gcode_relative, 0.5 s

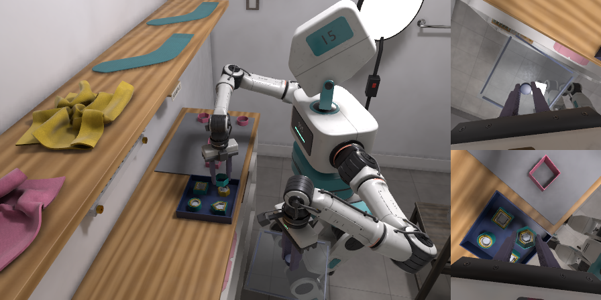R 439 -35 72, 1 0 -100, -98 -18 -1, 50. L 321 440 168, -1 0 -100, 25 -97 0, 29. Base. Camera 567 983 985, -12 -79 -60, -99 17 -3

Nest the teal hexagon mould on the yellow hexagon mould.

T1 G91 G1 X-6.4 Y11.6 Z-5.1 A0.0 B0.3 C-0.6 S45.7
T2 G91 G1 X0.0 Y0.0 Z0.0 A0.0 B0.0 C0.0 S18.9
